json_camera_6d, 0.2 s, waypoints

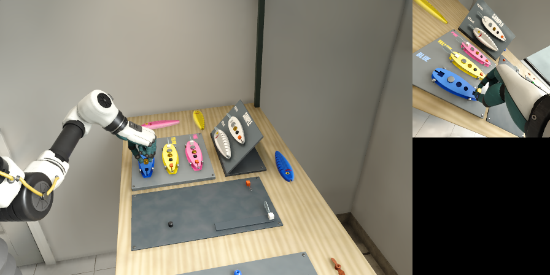R -183 64 1014, 4 85 53, 98 -12 13, 3, tips 15 34 124, 16 59 125, 7 45 64, -10 42 57, -22 41 52. Base. Camera 646, -4 -85 -53
{"arm": {"position": [-0.183, 0.064, 1.014], "rotation": [-0.178, -0.512, 0.841, 0.983, -0.124, 0.132], "gripper": 0.003, "thumb": [0.015, 0.034, 0.124], "index": [0.016, 0.059, 0.125], "middle": [0.007, 0.045, 0.064], "ring": [-0.010, 0.042, 0.057], "little": [-0.022, 0.041, 0.052]}, "base": [0.000, 0.000, 0.000]}

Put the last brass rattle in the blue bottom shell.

{"arm": {"position": [-0.192, 0.048, 1.055], "rotation": [-0.178, -0.516, 0.838, 0.983, -0.125, 0.131], "gripper": 0.000, "thumb": [0.015, 0.041, 0.122], "index": [0.017, 0.053, 0.124], "middle": [0.007, 0.044, 0.065], "ring": [-0.010, 0.042, 0.057], "little": [-0.021, 0.041, 0.052]}, "base": [0.000, 0.000, 0.000]}
